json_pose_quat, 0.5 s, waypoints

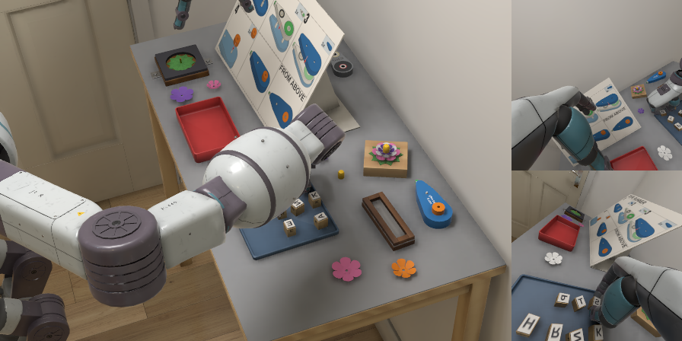R 739 -326 885, 0 0 -100, 39 92 0, 5, tips 21 40 153, 24 77 155, 9 54 87. L 655 -93 1175, 0 0 -100, -100 0 0, 119, tips 21 14 152, 30 -130 154, 6 -130 154. Camera 249 -1469 2117, 23 68 -70, 92 -38 -6
{"right": {"position": [0.739, -0.326, 0.885], "rotation": [0.002, 0.197, 0.980, -0.001], "gripper": 0.005, "thumb": [0.021, 0.040, 0.153], "index": [0.024, 0.077, 0.155], "middle": [0.009, 0.054, 0.087]}, "left": {"position": [0.655, -0.093, 1.175], "rotation": [0.000, 0.708, -0.707, 0.000], "gripper": 0.119, "thumb": [0.021, 0.014, 0.152], "index": [0.030, -0.130, 0.154], "middle": [0.006, -0.130, 0.154]}}

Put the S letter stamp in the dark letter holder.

{"right": {"position": [0.740, -0.327, 0.916], "rotation": [0.002, 0.203, 0.979, -0.002], "gripper": 0.000, "thumb": [0.022, 0.053, 0.149], "index": [0.026, 0.062, 0.151], "middle": [0.009, 0.055, 0.081]}}
